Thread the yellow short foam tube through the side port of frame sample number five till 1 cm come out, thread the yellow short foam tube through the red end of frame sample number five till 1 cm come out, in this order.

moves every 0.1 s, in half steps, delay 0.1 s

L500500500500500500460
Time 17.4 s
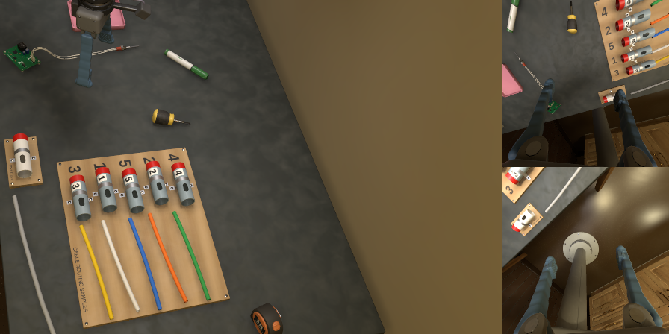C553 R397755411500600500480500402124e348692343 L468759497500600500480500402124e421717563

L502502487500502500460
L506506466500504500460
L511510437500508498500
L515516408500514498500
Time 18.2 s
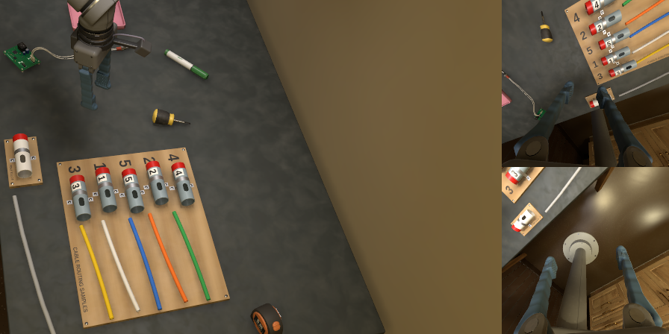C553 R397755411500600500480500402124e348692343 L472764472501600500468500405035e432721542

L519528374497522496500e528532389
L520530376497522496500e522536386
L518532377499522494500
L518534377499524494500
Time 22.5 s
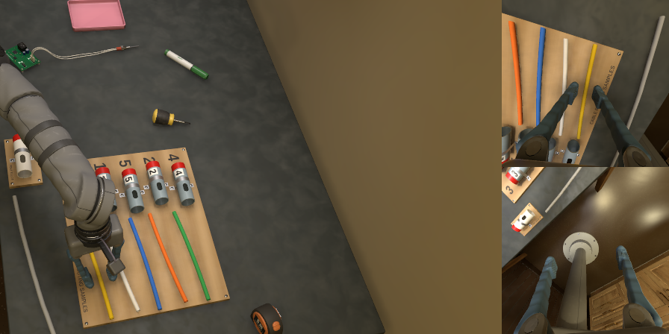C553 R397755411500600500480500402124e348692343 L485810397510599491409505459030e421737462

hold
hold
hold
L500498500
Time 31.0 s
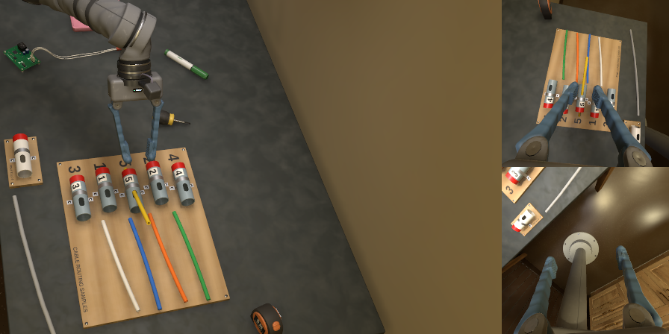C553 R397755411500600500480500402124e348692343 L497770445515585449404500471030e431741534

done
